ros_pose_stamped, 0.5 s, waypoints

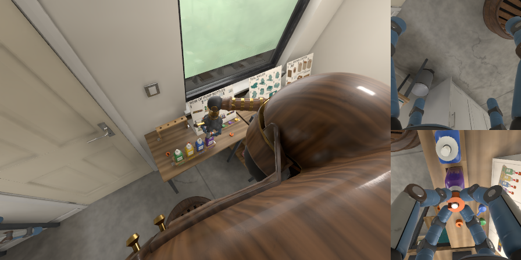R 440 -410 975, 0 -1 -100, 53 -85 1, 26, tips 0 -23 179, 22 0 179, 0 22 179, -23 0 179. L 366 515 1194, 0 0 -100, 0 -100 0, 195, tips 0 110 179, 110 0 179, 0 -110 179, -110 0 179. Base. Head -35 55. Camera 92 -41 1731, 47 -33 -82, -57 -82 0
right_pose: {position: {x: 0.4402, y: -0.4097, z: 0.9754}, orientation: {x: 0.961, y: 0.276, z: -0.001, w: 0.003}}
right_gripper: {position: 0.0262}
right_thumb: {thumb_x: 0.0000, thumb_y: -0.0234, thumb_z: 0.1790}
right_index: {index_x: 0.0224, index_y: 0.0002, index_z: 0.1789}
right_middle: {middle_x: 0.0005, middle_y: 0.0225, middle_z: 0.1792}
right_ring: {ring_x: -0.0230, ring_y: 0.0005, ring_z: 0.1785}
left_pose: {position: {x: 0.3657, y: 0.5145, z: 1.1937}, orientation: {x: 1.000, y: 0.000, z: -0.001, w: 0.001}}
left_gripper: {position: 0.1954}
left_thumb: {thumb_x: 0.0000, thumb_y: 0.1098, thumb_z: 0.1788}
left_index: {index_x: 0.1098, index_y: 0.0000, index_z: 0.1788}
left_middle: {middle_x: 0.0000, middle_y: -0.1098, middle_z: 0.1788}
left_ring: {ring_x: -0.1098, ring_y: 0.0000, ring_z: 0.1788}
base: {forward: 0.0000, left: 0.0000, turn_left: 0.000}
head: {pan: -0.607, tilt: 0.963}

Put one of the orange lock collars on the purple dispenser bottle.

right_pose: {position: {x: 0.4402, y: -0.4100, z: 0.9690}, orientation: {x: 0.962, y: 0.272, z: -0.001, w: 0.003}}
right_gripper: {position: 0.0116}
right_thumb: {thumb_x: 0.0000, thumb_y: -0.0142, thumb_z: 0.1744}
right_index: {index_x: 0.0103, index_y: -0.0017, index_z: 0.1727}
right_middle: {middle_x: -0.0005, middle_y: 0.0095, middle_z: 0.1732}
right_ring: {ring_x: -0.0119, ring_y: -0.0001, ring_z: 0.1734}
left_pose: {position: {x: 0.3655, y: 0.5144, z: 1.1940}, orientation: {x: 1.000, y: 0.000, z: 0.000, w: 0.001}}
base: {forward: 0.0001, left: -0.0001, turn_left: 0.000}
